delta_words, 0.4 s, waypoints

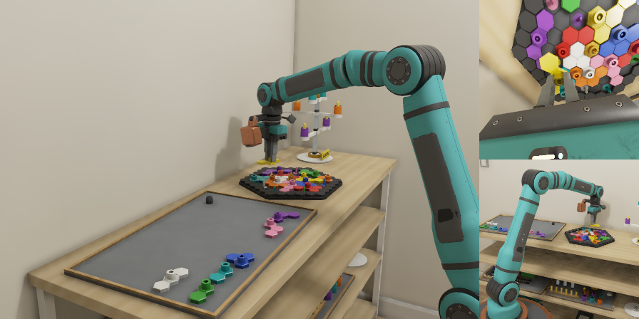R 111 427 1596, 0 100 -1, 65 0 -76, 17. Camera 511, 0 26 97, 100 0 0

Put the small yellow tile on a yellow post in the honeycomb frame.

R right 4 down 9 away 10 tipaway 0 close 17
